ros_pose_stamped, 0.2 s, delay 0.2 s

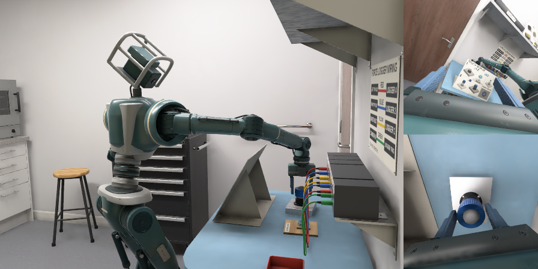R 560 -452 84, 0 0 -100, 67 -75 0, 64. L 406 259 392, 46 -89 -7, -81 -45 36, 110. Base. Camera -671 -1395 528, 59 80 -12, 80 -60 -3
right_pose: {position: {x: 0.5596, y: -0.4520, z: 0.0844}, orientation: {x: -0.935, y: -0.356, z: 0.000, w: 0.000}}
right_gripper: {position: 0.0638}
left_pose: {position: {x: 0.4058, y: 0.2592, z: 0.3922}, orientation: {x: 0.685, y: -0.257, z: 0.507, w: 0.456}}
left_gripper: {position: 0.1100}
base: {forward: 0.0000, left: 0.0000, turn_left: 0.000}

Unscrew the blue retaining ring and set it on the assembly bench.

right_pose: {position: {x: 0.5592, y: -0.4523, z: 0.0851}, orientation: {x: -0.997, y: 0.080, z: -0.004, w: -0.001}}
